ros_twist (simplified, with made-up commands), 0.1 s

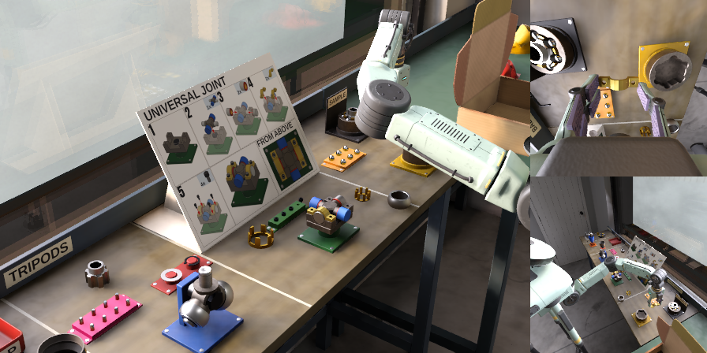R 554 -471 100, 1 0 -100, -86 52 -1, 61. Base. Camera 517 1250 876, 17 -86 -49, -98 -20 0

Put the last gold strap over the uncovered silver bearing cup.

twist: {linear: {x: 0.011, y: 0.066, z: 0.044}, angular: {x: 0.02, y: 0.04, z: 0.76}}
gripper: {position: 0.058}
cmd_vel: {linear: {x: 0.000, y: 0.000}, angular: {z: 0.00}}
